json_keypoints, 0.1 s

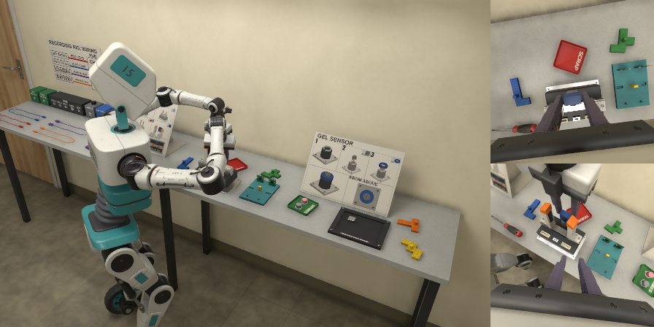R 460 -131 208, 26 36 -90, 81 -58 0, 30. L 528 33 152, 9 6 -99, 54 -84 0, 49. Base. Camera -265 -1614 1178, 42 75 -51, 87 -48 2
{"right": {"points": [429.4, -173.9, 315.8, 439.9, -116.6, 207.9, 480.8, -145.9, 208.1]}, "left": {"points": [517.8, 26.3, 271.1, 546.9, 3.9, 151.8, 509.9, 62.1, 151.8]}, "base": [0.0, 0.0, 0.000]}

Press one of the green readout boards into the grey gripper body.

{"right": {"points": [457.6, -169.3, 302.8, 463.2, -107.1, 195.0, 516.7, -147.5, 195.3]}, "left": {"points": [517.5, 26.6, 297.7, 546.5, 4.3, 178.4, 509.6, 62.5, 178.4]}}
